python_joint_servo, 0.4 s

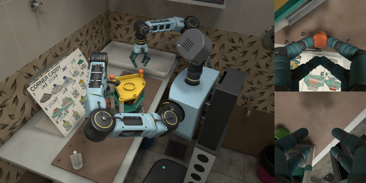R joints 136 42 -112 105 -56 93 8, 417 -155 209, 0 0 -100, -65 -76 0, 37, tips 19 -27 131, 19 26 131, -19 26 131, -19 -27 131. L joints 121 57 -94 112 113 -103 -13, 406 217 198, 1 0 -100, -34 94 -1, 17, tips 19 16 130, 19 -17 130, -19 -5 127, -19 5 127. Torso joints 612. Base. Camera -134 835 904, 38 -68 -63, -85 -52 4
right.servo_j([2.371, 0.726, -1.948, 1.833, -0.971, 1.615, 0.147])
right.gripper.move(0.037)
right.move_thumb(0.019, -0.027, 0.131)
right.move_index(0.019, 0.026, 0.131)
right.move_middle(-0.019, 0.026, 0.131)
right.move_ring(-0.019, -0.027, 0.131)
left.servo_j([2.106, 0.987, -1.642, 1.948, 1.980, -1.799, -0.222])
left.gripper.move(0.017)
left.move_thumb(0.019, 0.016, 0.130)
left.move_index(0.019, -0.017, 0.130)
left.move_middle(-0.019, -0.005, 0.127)
left.move_ring(-0.019, 0.005, 0.127)
torso.move(0.612)
base.move(0.000, 0.000, 0.000)

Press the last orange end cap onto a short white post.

right.servo_j([2.371, 0.725, -1.948, 1.831, -0.971, 1.614, 0.146])
right.move_ring(-0.019, -0.026, 0.131)
left.servo_j([2.304, 0.963, -1.538, 1.960, 2.236, -1.965, -0.078])
left.gripper.move(0.003)
left.move_thumb(0.019, -0.006, 0.119)
left.move_index(0.019, 0.017, 0.111)
left.move_middle(-0.019, 0.015, 0.113)
left.move_ring(-0.019, -0.016, 0.113)
